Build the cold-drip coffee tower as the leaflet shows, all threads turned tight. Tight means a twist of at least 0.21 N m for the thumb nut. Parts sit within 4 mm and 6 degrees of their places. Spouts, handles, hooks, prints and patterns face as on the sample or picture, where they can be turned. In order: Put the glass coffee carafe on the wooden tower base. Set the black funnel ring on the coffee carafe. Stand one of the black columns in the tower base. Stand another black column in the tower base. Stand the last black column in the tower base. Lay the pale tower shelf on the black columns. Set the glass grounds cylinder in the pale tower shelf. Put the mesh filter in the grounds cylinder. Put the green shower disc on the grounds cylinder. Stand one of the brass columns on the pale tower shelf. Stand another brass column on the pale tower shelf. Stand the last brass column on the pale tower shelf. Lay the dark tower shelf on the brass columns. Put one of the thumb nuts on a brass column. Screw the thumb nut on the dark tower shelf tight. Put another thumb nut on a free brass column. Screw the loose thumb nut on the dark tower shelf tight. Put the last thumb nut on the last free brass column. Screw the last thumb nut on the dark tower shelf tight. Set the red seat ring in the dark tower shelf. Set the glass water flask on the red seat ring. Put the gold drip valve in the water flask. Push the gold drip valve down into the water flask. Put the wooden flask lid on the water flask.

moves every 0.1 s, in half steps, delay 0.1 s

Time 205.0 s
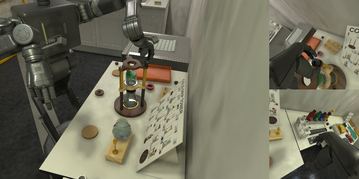C537 R432615381500600500546500411070t516505624i521590625m504589625r490540566l479539560e348593387 L521620462500600500441500419035t515478624i524428626m506429625r490459566l479461559e499558518

Lt500497500i500505500m500504500
L501500503500506500500t500496500i500506500m500505500
L500500504500530500500t500496500i500506500m500505500
L500498504498558499500t500496500m500503500e508482541
L499498504498584499500t500499500
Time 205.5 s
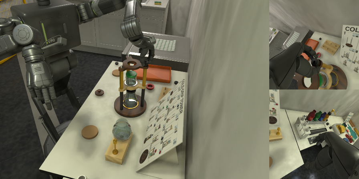C537 R432615381500600501546500411070t516505624i521590625m504589625r490540566l479539560e348593387 L521620462500600500425500434025t516474624i524435626m506434626r490459566l479461559e500556523

L499498504500600500500t500495499i500503499m500503499r500500499l500500499
L499496504500608500500t500490497i499506498m500505498r500500497l501500497e522496589
L499498502499608502500t500489497i499507498m500506498
L499498502499608502500t499489497m500507497r500500497l501499497e521516599
L499496504498608499500m500506498r500500497l501499497
